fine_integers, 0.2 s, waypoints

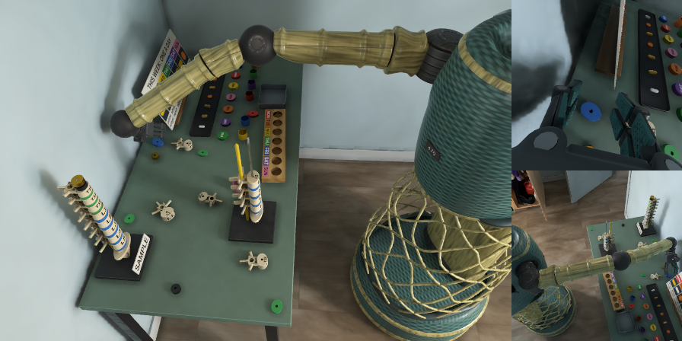R 938 -569 68, -27 -59 -76, -92 40 1, 60. Base. Camera 800 554 1063, -13 -63 -77, -96 28 -7
93813,-56901,6834,13747,-20946,4902,5974,0,0,0

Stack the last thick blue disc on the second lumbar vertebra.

93812,-57087,6062,13747,-20945,4900,5974,1,1,-1
